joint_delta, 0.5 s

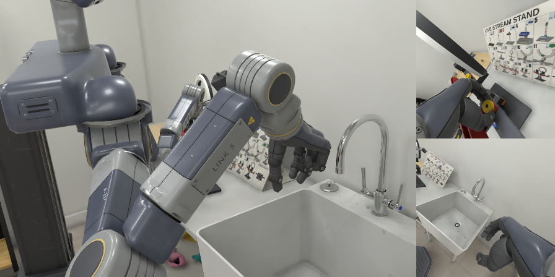R joints 94 81 -51 110 109 -93 -1, 347 -330 494, -7 16 -98, 91 42 0, 35, tips 15 22 124, 23 71 126, 7 72 126, -10 41 66, -21 39 60. L joints 32 32 15 84 -27 -83 23, 412 587 238, -5 1 -100, -25 -97 0, 24, tips 17 -28 124, 23 -67 125, 6 -66 125, -9 -40 62, -21 -40 55. Torso joints 743. Base. Camera 61 -929 828, 23 91 -36, 96 -27 -8

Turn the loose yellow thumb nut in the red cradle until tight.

R500500500500500500500501t500500500i500500500m500500500r500500499l500500500 L516487502519554520416508t499504500i500496500m500495500r500500503l500500502 B500500500
